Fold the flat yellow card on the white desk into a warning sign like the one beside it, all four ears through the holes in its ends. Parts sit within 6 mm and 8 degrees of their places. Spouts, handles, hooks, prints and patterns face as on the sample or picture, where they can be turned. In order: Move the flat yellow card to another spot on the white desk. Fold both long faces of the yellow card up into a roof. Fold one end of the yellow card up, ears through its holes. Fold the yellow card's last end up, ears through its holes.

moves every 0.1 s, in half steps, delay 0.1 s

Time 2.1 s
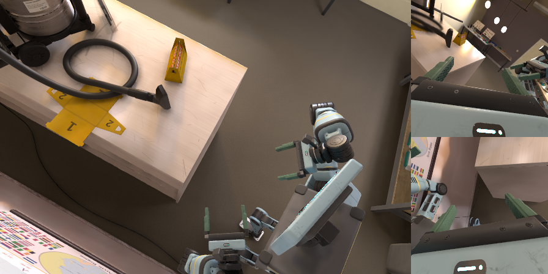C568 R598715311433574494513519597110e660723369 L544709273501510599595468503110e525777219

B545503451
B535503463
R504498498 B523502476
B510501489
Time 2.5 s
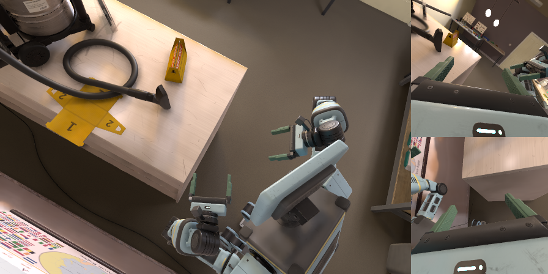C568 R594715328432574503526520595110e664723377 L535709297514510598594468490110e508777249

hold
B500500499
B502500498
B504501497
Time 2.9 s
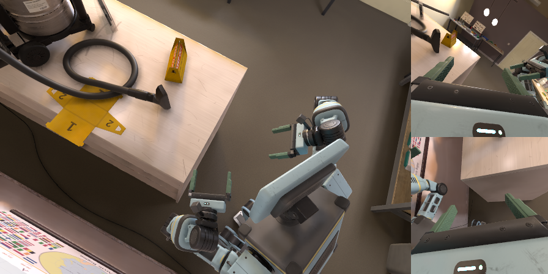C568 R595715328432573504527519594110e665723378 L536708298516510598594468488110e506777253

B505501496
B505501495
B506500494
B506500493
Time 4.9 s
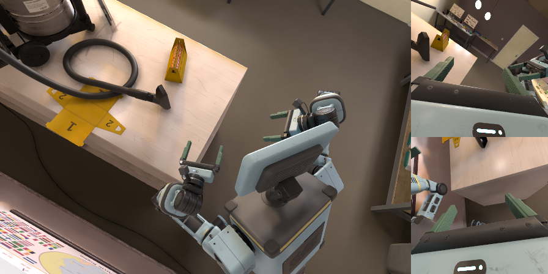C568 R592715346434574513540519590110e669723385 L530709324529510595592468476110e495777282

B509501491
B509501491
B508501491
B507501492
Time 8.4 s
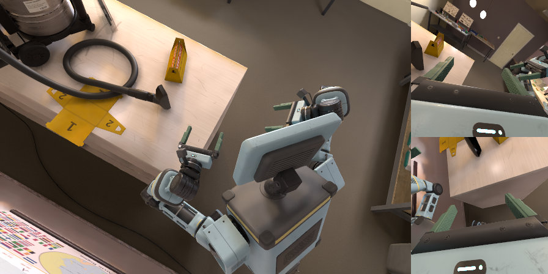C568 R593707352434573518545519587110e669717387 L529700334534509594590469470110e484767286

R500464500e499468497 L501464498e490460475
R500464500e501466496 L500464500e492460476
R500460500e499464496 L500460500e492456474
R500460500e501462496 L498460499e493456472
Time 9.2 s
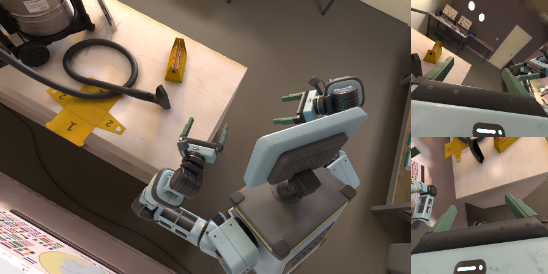C568 R593689352434573518545519587110e668701386 L530682333534509594590469470110e479746273

R497500503 Le494494481
L499504502
hold
hold
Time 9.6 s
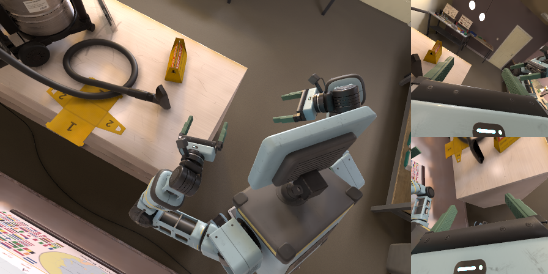C568 R592688353434574517545520587110e669700386 L529681334534510593590468470110e478745268

hold
R500500500 E512512
E537538
E567570
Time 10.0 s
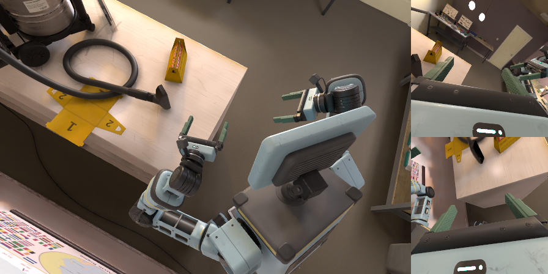C568 R593688352434573517545520587110e669699386 L529681334534510593590468470110e478744268

E588592
E592595
E574577
hold
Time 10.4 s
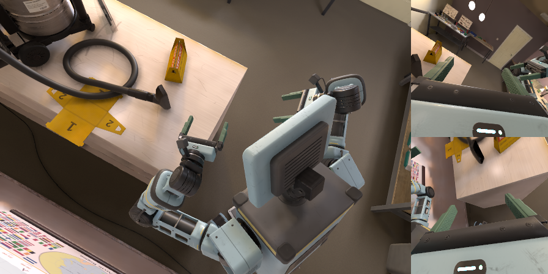C568 R593688352434573517545520587110e669700386 L529681334534510593590468470110e478744268

hold
hold
hold
hold
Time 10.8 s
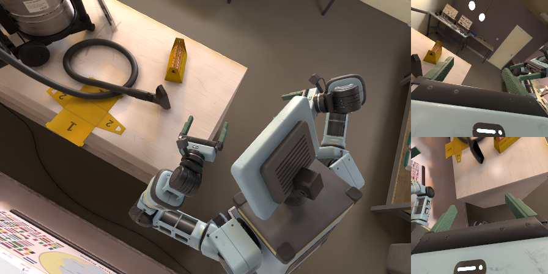C568 R593688352434573517545520587110e669700386 L529681334534510593590468470110e478744268

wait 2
R496502501503498500460 L490496495503498503460
R488504505506494503500e509500498 L478492490507496505500
R478508509511488506500e521508500 L461488481514492509500
R470510511517484509500e513514502 L445480472522488512500
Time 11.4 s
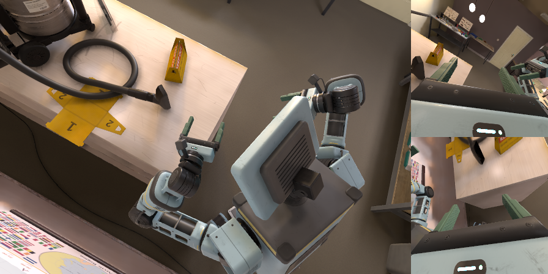C568 R591688353434573517543518588091e669700386 L527680333533508594591471471088e478745267

R463514512521480511500 L431476466526486514500
R458516511523478514500 L425472462528486513500
R458518511525476515500 L427474461529486511500
R460516509525476515500e488548511 L431476460528486510500e507542469
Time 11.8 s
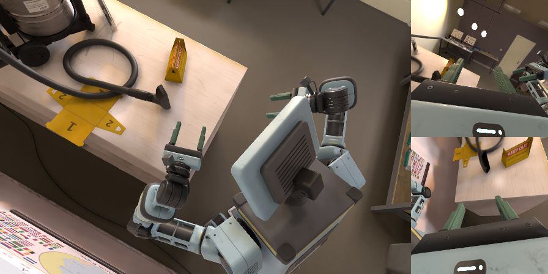C568 R583691355425564517528508596070e670705387 L513675326523493597596485476070e476751257

R462516505523476514500e485550511 L435480462527488506500
R463518501523476514500 L437482466527490503500
R465516497525476515500 L438486467524490500500
R466518496526476514500 L441492467521492497500
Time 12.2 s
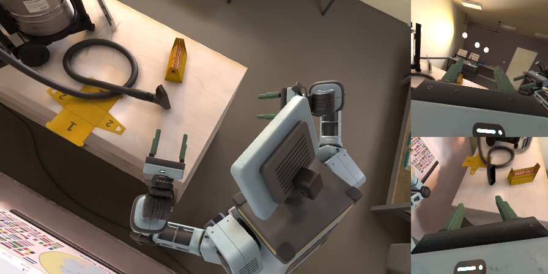C568 R575695357416552513510492599070e668715389 L498671318515474595598494483070e479760251

R469520493525474513500 L441496470522492494500
R473520492523476514500 L440502476520494492500
R475520490523476514500 L441508480520494490500
R475520487523476514500 L443512485518494487500
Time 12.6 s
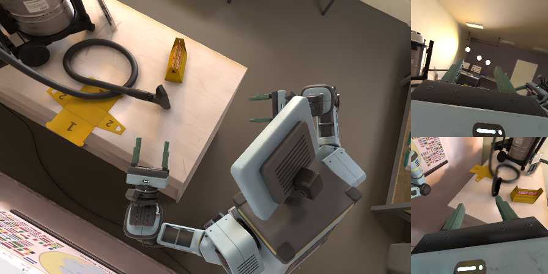C568 R568699355409541505494474596070e668724389 L485670311509459591599492487070e484769249

R478522485523476514500 L441518489515494484500
R481524482523476514500 L439524493514496482500e530534516
R485526481523474514500 L436532498511496479500e533534519
R487528480523474514500 L433538504510496478500
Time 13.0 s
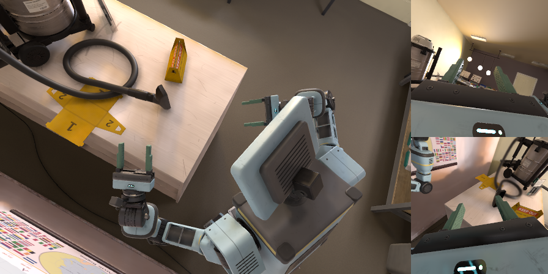C568 R563704352405531495481455587070e669733388 L472674308500448585598482490070e490777251

R488528478526476514500 L433546510507496475500
R490532477525476513500 L430554515506496471500
R494532476523476514500 L428560522504494469500
R497534476523476514500 L428568528503494468500
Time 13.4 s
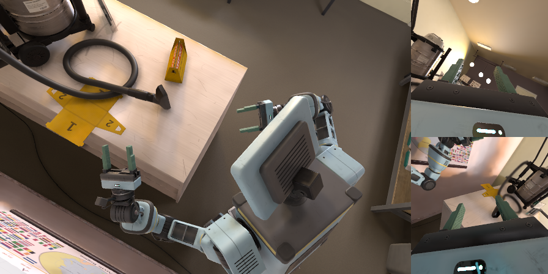C568 R560710348404523482471438573070e671741386 L457684310487444582593464491070e497783254

R500534476523476514500 L429574532500494467500
R501534475522476512500 L430578533499494466500e530516521
R503534476521478511500 L435584535496494466500e530514524
R504534478521480511500 L439586537496494466500
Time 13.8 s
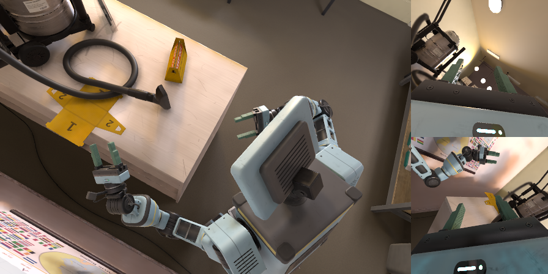C568 R560718342407518468467423555070e674748384 L441699317470449580582443494070e504788258

R505534479518482511500 L442588537493492466500
R507534480518482511500 L444590540493492466500
R507532480518482508500 L449590539492492467500
R508532482518482508500 L453594537492492467500
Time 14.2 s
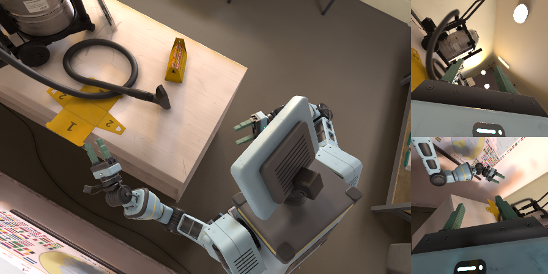C568 R561725338411515458467414538070e677753382 L428719325454462580564423500070e509789262

R509532481517484509500e510516491 L457596536490492468500
R509532483515484508500e510516491 L460600536490492468500
R509532483515484508500 L463600536490492468500
R509532483514486509500 L467600535487492468500
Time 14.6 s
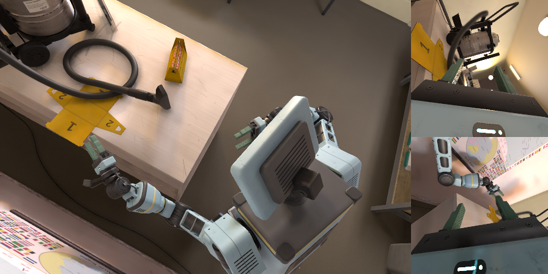C568 R563732334416516449469408523070e678757379 L418740333443480579544410509070e513789268

R512532484515486508500 L471602534487492468500
R512530486514486506500 L476598533489492470500
R509524489510488505500 L483580526490492474500
R505518493507492505500 L489554515492494483500
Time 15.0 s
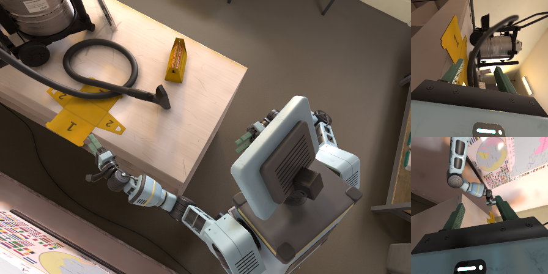C568 R566739330421516442473404510070e680761377 L411762341436501577521404518070e515787274

R502510496 L495528507
R501502499
L500500500499500499500
hold
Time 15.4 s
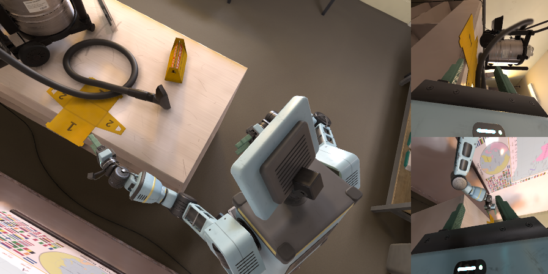C568 R566742329422516439475403506070e680763375 L410769343434508575513403522070e515786276

hold
L489520497512500495470e499500499
L479540495523500487500
L472550496528498483500
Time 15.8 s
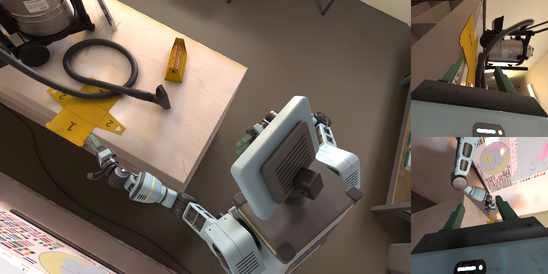C568 R566742329422516439475403506070e680763375 L409771343435508575511402519070e515786276

L467546500528498486500
L464532520519498491500
L457514539
L457504547501500499500
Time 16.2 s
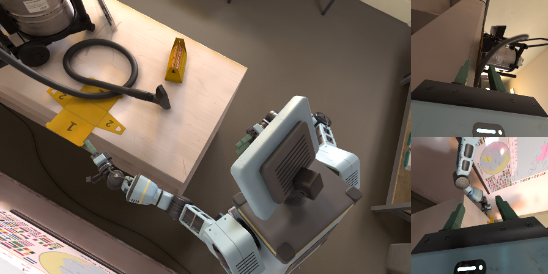C568 R566742329422517439475403506070e680763376 L402780344434500575501400501040e510784274

L463504542
L478502526
hold
hold
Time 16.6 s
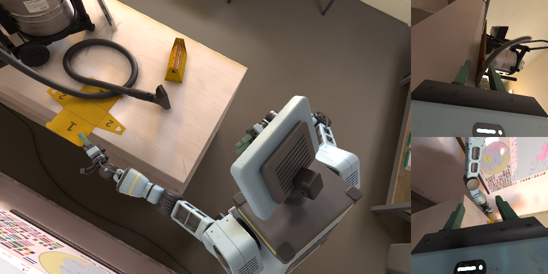C568 R566742329422516439475403506070e680763376 L394781353434500575500400500040e499772278

L500500500500500500460
L501500501
hold
hold
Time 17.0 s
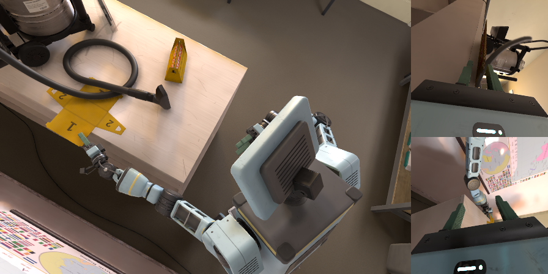C568 R566742329422516439475403506070e680763375 L394781353434500575500400500024e499772278

hold
hold
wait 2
L495500486
L490500471
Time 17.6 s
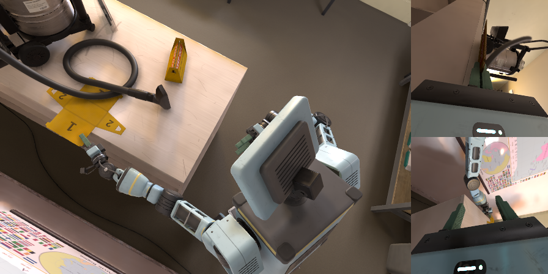C568 R566742329422516439475403506070e680763375 L394781353434500575500400500002e499772278

L485500451
L483500434
L491500419e509536459
L504500412499502499500e519546456
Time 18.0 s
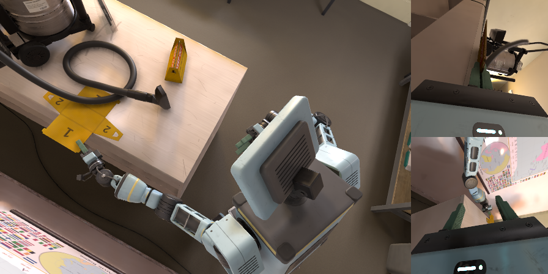C568 R566742329422516439475403506070e680763375 L392781343434500575500400500002e499776272

L527500416499512499500
L550498422500522500500
L574490438500532500500
L590480453500536500500
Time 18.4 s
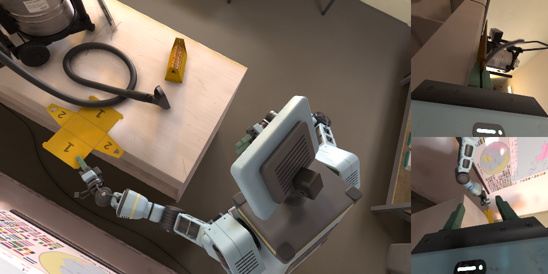C568 R566742329422516439475403506070e680763376 L397781325440500580500400500002e504787260

L600470461501538499500e528532445
L601464465501538499500e524524452
L599456469503536500500
L599450472503534500500
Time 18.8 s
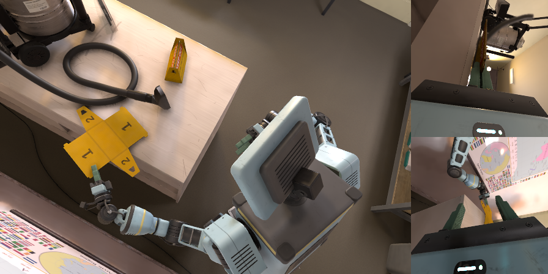C568 R566742329422516439475403506070e680763376 L418775315464501593499400501002e510794247

L600448476501534501500
L600446479500536500500
L597448485501536499500e504502478
L595452492503538500500e501500489
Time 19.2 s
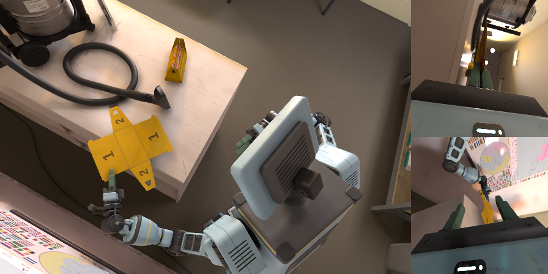C568 R566742329422516439475403506070e680763376 L440764310488501599500400501002e513797237

L590462504503538500500e495498494
L586468517501540499500e490496501
L586472532501538499500e491494514
L590476545501538499500e493496525
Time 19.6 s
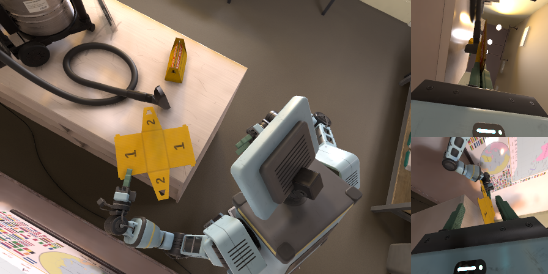C568 R566742329422516439475403506070e680763376 L460756310517501599500400501002e513797235

L587482551501538499500e494496532
L578484548501538499500e490492536
L561486537500532500500
L540492526500524500500
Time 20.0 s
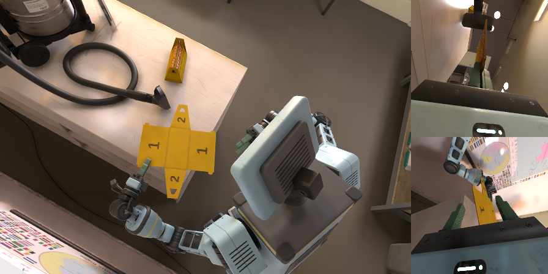C568 R566741329422516439475403506070e680763376 L479752320544500590500400500002e511795242

L519496512500514500500
hold
hold
L500500500501500499500
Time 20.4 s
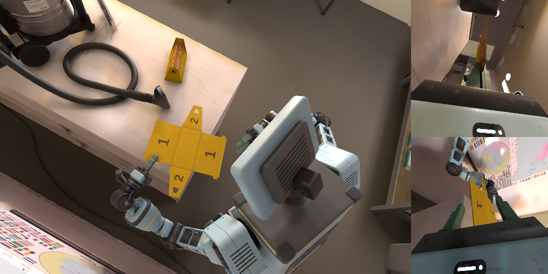C568 R566742329422516439475403506070e680763376 L484751324554501584500400501002e509794245

R497504500501500501470
R490520501504500513500
R482538501507500526500
R472544499507500531500
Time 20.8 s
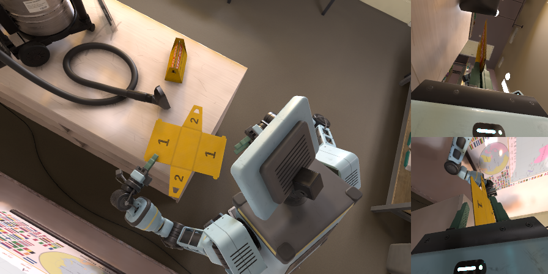C568 R565745329421512440481402504042e680765374 L484751324554500584500400500002e509794245

R465542497507500531500
R458530492506500522500
R451514488504500510500
R448504488
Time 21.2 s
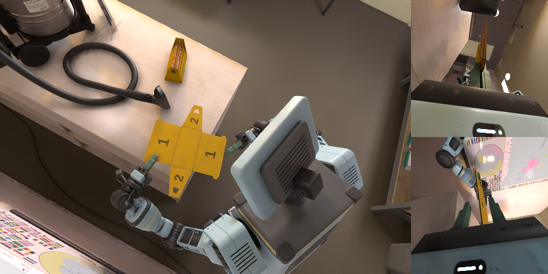C568 R556752328420500440501400500040e675779365 L484751324554500584500400500002e509794245

R454500488
R472500493
hold
hold
